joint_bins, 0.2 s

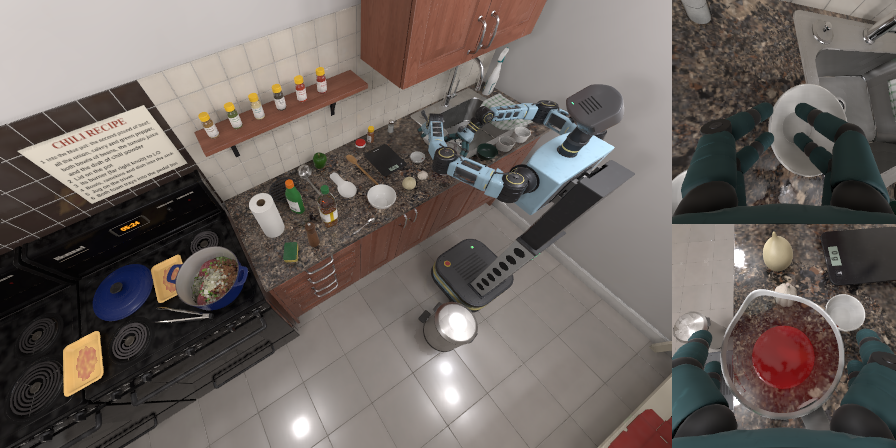R joints 76 27 -79 98 -90 57 -108, 474 77 128, 7 64 -77, 99 -10 0, 112, tips 19 -78 124, 19 78 124, -19 78 124, -19 -78 124. L joints 85 23 -91 64 -95 47 -54, 688 51 107, 48 -39 -78, -20 -92 34, 21, tips 19 19 131, 19 -19 131, -19 -19 131, -19 19 131. Torso joints 761. Base. Camera -175 1110 1186, 48 -22 -85, -52 -85 -7

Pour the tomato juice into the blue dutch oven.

126 128 127 127 127 126 127 254 128 128 128 128 128 128 128 128 128 128 128 128 128 128 128 128 128 128 128 49 128 128 128 128 128 128 128 128 128 128 128 128 128 128 128 128
